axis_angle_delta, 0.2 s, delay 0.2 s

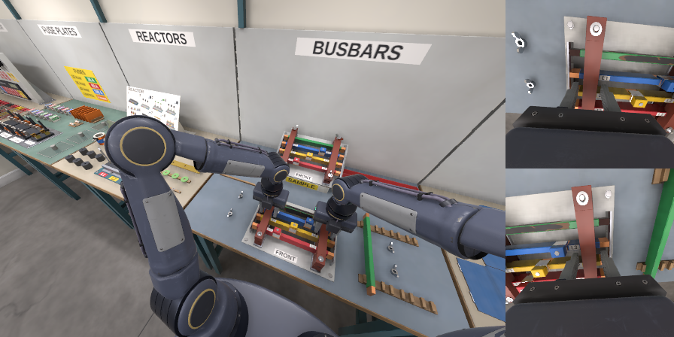R 389 -92 66, 0 0 -100, -1 -100 0, 42. L 389 110 68, -1 0 -100, -1 -100 0, 42. Base. Camera 48 32 617, 67 28 -69, 39 -92 0

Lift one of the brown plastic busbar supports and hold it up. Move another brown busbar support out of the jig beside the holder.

right position: 0.0 0.1 -0.8; rotation: 0.60 -0.79 0.13 0.1
left position: 0.0 0.0 -0.8
base: 0.0 0.0 0.0
